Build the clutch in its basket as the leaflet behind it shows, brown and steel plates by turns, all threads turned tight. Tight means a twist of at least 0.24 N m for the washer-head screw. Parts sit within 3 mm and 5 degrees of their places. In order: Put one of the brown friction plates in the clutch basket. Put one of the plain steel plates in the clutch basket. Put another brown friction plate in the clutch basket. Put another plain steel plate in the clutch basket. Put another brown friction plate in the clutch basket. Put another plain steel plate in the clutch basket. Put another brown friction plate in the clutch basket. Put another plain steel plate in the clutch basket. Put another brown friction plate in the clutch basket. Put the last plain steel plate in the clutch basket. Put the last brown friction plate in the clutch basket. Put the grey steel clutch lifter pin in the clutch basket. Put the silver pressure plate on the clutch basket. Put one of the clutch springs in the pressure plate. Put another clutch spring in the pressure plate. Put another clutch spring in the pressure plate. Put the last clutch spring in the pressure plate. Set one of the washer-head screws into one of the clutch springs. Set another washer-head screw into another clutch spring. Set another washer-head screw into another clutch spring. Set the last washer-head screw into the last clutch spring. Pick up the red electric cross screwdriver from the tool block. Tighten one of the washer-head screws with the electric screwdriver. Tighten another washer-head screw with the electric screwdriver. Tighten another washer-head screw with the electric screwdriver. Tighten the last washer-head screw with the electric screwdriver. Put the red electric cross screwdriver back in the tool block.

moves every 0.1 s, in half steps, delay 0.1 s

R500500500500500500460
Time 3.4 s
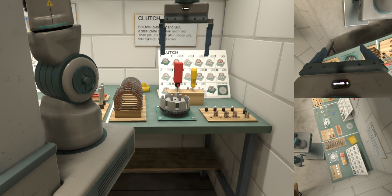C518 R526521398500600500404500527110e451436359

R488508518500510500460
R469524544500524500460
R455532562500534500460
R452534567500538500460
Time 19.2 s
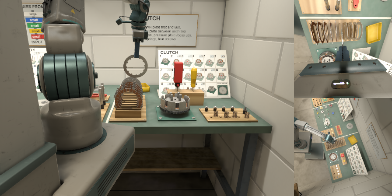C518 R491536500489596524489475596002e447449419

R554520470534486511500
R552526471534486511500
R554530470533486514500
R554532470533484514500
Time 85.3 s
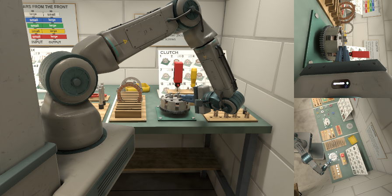C518 R540576470438517577489401513008e526492420

hold
hold
hold
R515494481
R530492465498500499511
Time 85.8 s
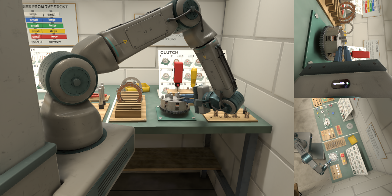C518 R540576470438517577489401513007e526493419

R524492468490500493500
R511496487481500483500
R511502487473502478500
R511500489471502477500
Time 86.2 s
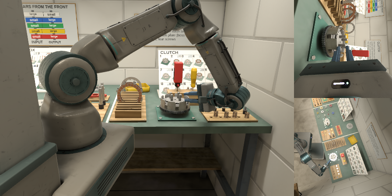C518 R544574466440529575481404522018e523486419

R505496496473500477500
R501496498473500478500
R501496498473500478500
R503494497473500478500
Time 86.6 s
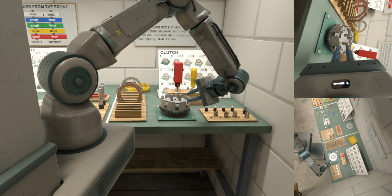C518 R545574464447552567467415541018e514477422

R505496495473500478500
R505496495476500480500e453474519
R503496497484500488500
hold
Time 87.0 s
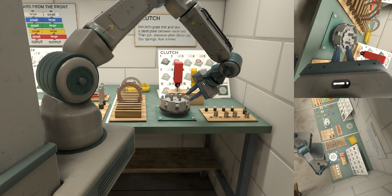C518 R546573463456571555455429555018e505472425

hold
hold
hold
hold
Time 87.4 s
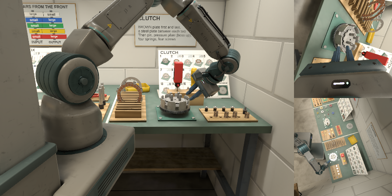C518 R546573463457572554455430556018e505472425

R463490517488510495500
R426478533477520492500
R406468541472524489500
R411470539472524489500
